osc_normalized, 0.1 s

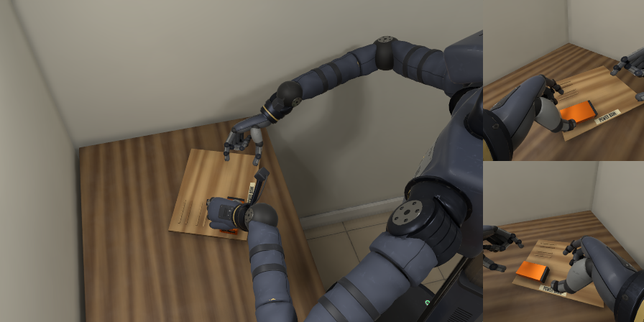R 568 66 124, -22 63 -74, 94 33 0, 43, tips 15 7 124, 15 86 126, 6 44 74, -10 41 66, -21 39 59. L 515 217 112, 19 -47 -86, -94 -34 -2, 43, tips 15 -7 124, 15 -86 125, 6 -44 74, -10 -40 66, -22 -39 59. Base. Camera 99 791 1192, 34 -53 -78, -85 -53 -1

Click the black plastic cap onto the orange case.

[0.000, 0.000, 0.000, 0.000, 0.000, 0.000, 0.11, 0.000, 0.000, 0.000, 0.000, 0.000, 0.000, 0.000, 0.000, 0.000, 0.000, 0.000, 0.000, 0.000, 0.000, 0.000, -0.006, 0.015, 0.045, 0.000, 0.000, 0.000, 0.12, 0.000, 0.000, 0.000, 0.000, 0.000, 0.000, 0.000, 0.000, 0.000, 0.000, 0.000, 0.000, 0.000, 0.000, 0.000, 0.000, 0.000, 0.000]
